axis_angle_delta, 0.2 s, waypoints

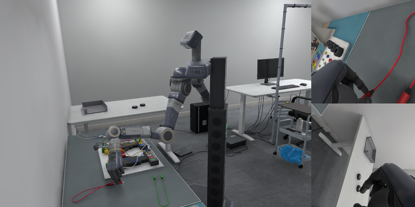R 321 -445 1073, 20 -61 -77, 95 31 0, 11, tips 15 28 124, 15 65 125, 6 44 74, -10 40 66, -21 39 60. L 285 666 810, -25 -6 -97, 28 -96 -1, 0, tips 15 -35 125, 16 -56 126, 6 -45 64, -10 -42 57, -21 -41 52. Base. Camera -264 1507 1451, 36 -90 -25, -93 -36 -4

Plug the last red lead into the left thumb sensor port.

right position: 0.0 0.0 0.0; gripper: 1.2; thumb: 0.0 0.0 0.0; index: 0.0 0.0 0.0; middle: 0.0 0.0 0.0; ring: 0.0 0.0 0.0; little: 0.0 0.0 0.0
left position: -1.2 -0.6 -0.9; rotation: -0.05 -0.01 -1.00 7.0; gripper: 0.0; thumb: 0.2 -1.0 -0.3; index: 0.1 0.9 -0.3; middle: 0.0 0.0 0.0; ring: -0.1 -0.1 0.0; little: 0.1 0.1 0.0
base: 0.0 0.0 0.0
